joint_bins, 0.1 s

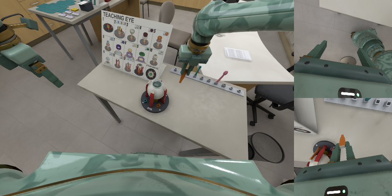R joints 121 33 -116 99 129 -87 89, 515 -168 142, 3 0 -100, -6 -100 0, 17. L joints 130 78 -105 123 146 -123 63, 383 360 221, -1 0 -100, -42 -91 1, 96. Torso joints 280. Base. Camera 158 3 479, 52 2 -86, 4 -100 0

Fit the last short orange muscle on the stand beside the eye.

131 132 130 150 124 131 132 0 128 128 128 128 128 128 128 222 128 128 128 128
